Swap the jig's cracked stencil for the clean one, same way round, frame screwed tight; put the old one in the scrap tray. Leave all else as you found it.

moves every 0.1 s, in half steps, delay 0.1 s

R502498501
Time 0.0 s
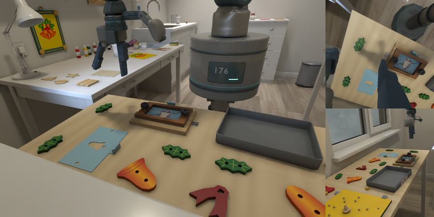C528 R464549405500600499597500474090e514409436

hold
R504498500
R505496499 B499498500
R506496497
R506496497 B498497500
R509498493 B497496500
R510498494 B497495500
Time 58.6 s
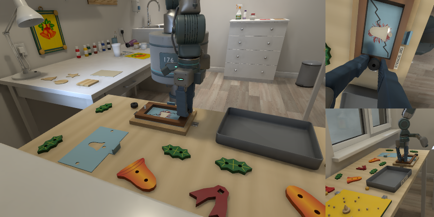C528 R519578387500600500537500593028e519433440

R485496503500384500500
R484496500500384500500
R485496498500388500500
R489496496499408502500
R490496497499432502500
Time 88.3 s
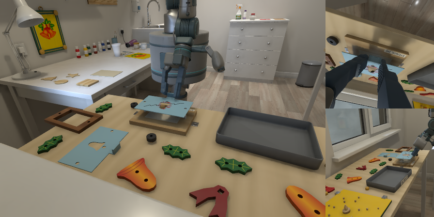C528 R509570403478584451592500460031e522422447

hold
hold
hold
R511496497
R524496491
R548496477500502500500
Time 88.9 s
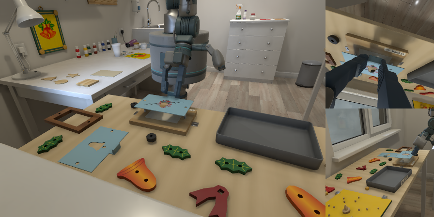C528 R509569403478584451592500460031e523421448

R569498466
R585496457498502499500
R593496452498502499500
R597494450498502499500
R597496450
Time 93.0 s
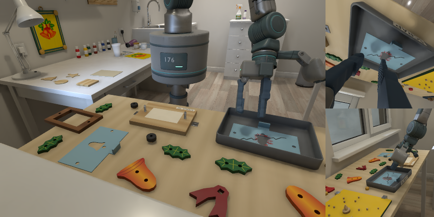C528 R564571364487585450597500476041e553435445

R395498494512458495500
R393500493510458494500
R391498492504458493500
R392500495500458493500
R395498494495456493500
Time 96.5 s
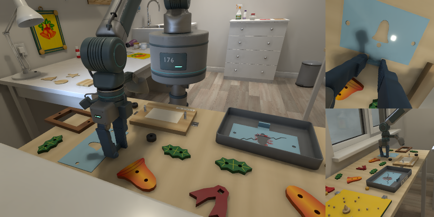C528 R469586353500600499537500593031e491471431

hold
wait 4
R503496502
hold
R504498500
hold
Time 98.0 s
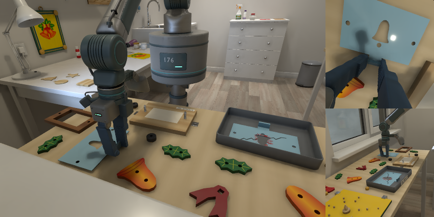C528 R469584352501600499537500593031e491469431

R521428535502474501500
R539448564500450500500
R552472586500436500500
R558486592503430499500
R558498594503426499500
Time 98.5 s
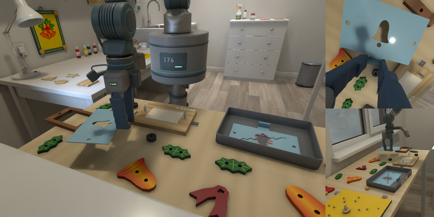C528 R476570364500600498507502600031e495445437

R558498592503426499500
R557498593503426499500
R557496593502426501500
R558498594500426500500
R558498592501428498500
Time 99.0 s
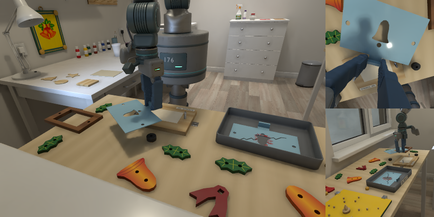C528 R490570388500600499443501582031e502429444

R552502586503434499500
R544506572502444501500
R528514547500464500500
R513520521501484498500
R502516508501496498500
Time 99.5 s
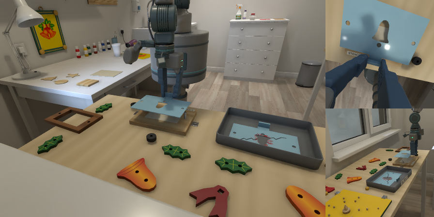C528 R502572407500600499409500542031e508421449

hold
R499496502
hold
hold
hold
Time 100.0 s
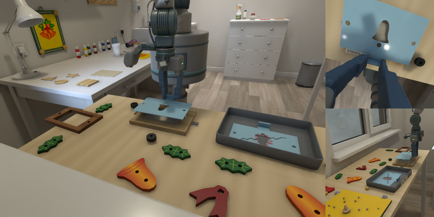C528 R502574408500600500408500540031e508422448

hold
R497498501
hold
hold
R502496501
hold
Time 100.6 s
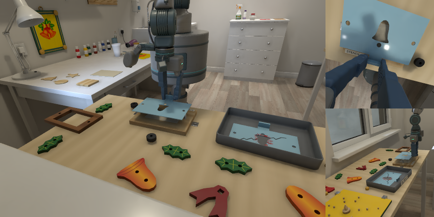C528 R502574408500600500408500540031e507423448

R502498504
R503500506
R505502507
R507502509
R505504507
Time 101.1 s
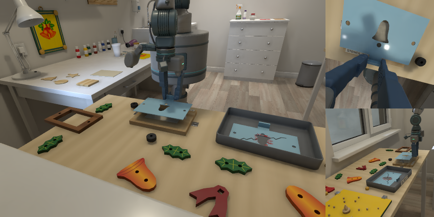C528 R503574409500600500408500540031e508423447

R503504506
R501506505
R501508503
R501508503
R500508500
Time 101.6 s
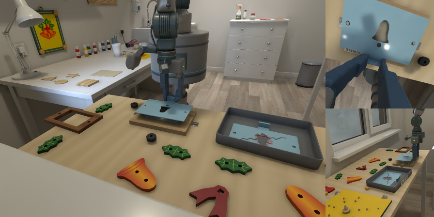C528 R503577410500600500408500540031e508424447

R500508500
R500508500
R499508502
R499508502
R501508503
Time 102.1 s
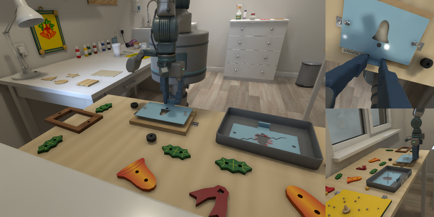C528 R503579409500600500408500540031e508426445

R501508503
R501506503
R500506500
R500504500
hold
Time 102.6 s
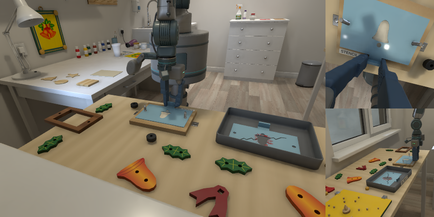C528 R503582410500600500408500540031e508428444

R501500503
R501500503500500500500
R499498502
R501498503
hold
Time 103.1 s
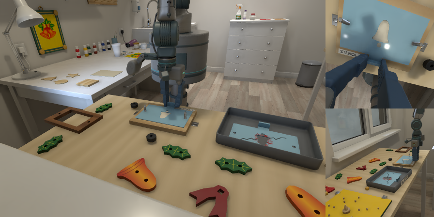C528 R503582409500600500408500540031e508428443

hold
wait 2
R500498500500500500510
hold
hold
R501498503
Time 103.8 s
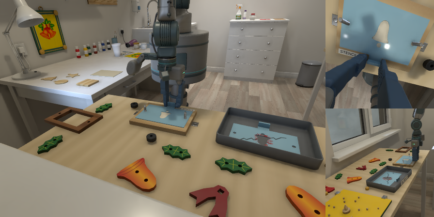C528 R503582409500600500408500540034e508428443

hold
R501490503
R498478503
R490456501497506501500
R481434496496520502500
R467440490494544503500
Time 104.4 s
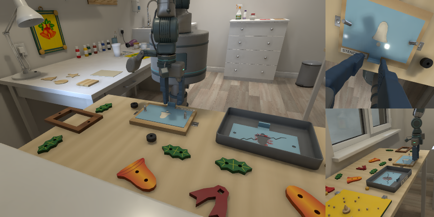C528 R503578410500600499409500541041e508425446

R450468482488568505500
R440494476484584504500
R436498474483588502500
R436498474481588501500
R436496474479588497497
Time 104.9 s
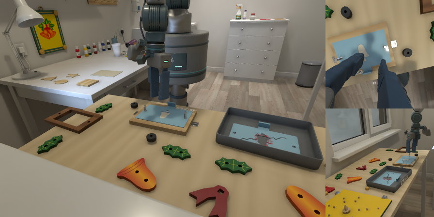C528 R490570404494599490448505585041e502420451

R438498475478588494497
R436498474477588491500
R436498474477586489500
R438496475473586487500
R438494475472584484500
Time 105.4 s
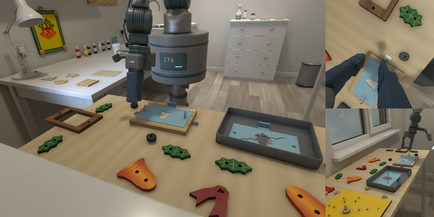C528 R474571397489597478525524594038e494422451

R438496475472584481500
R440498476473582479500
R441498477474580478500
R442494476472576477500
R440496476470574476500
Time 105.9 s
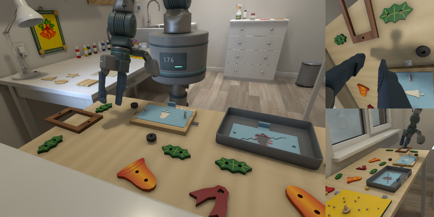C528 R457570390485593465585530543038e485425452

R440496476470574473500
R440496476470574468500
R442502476470570468500
R448516479473564468500
R461528484478548473500
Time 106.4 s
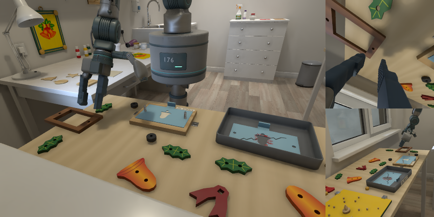C528 R442570383482587454597507475038e476431453

R479530492486526487500
R494524499
R502510501
hold
hold
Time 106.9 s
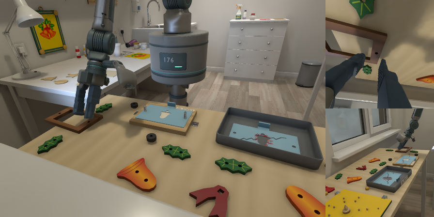C528 R436577380481584449588492454038e472438451

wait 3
R505496503
hold
R504496500
hold
hold
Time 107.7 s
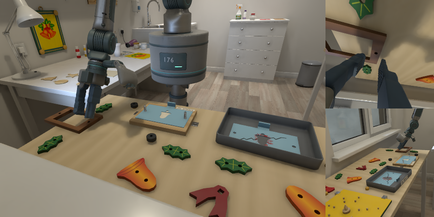C528 R436577380481584449588492454038e472438451

R503508502
R503518502
R502524501498500499500
R501524503
R498520503
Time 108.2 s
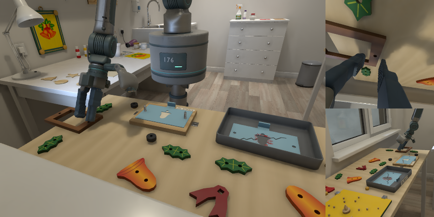C528 R437580380481584449588492454038e471441450

R498514503
hold
R502500501
hold
R502500501500500500462
hold
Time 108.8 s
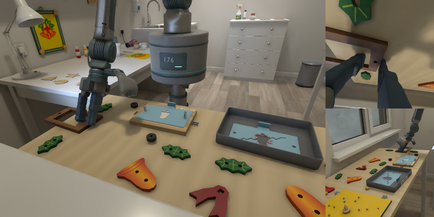C528 R436584381481584449588492454038e470444449

hold
hold
hold
hold
hold
hold
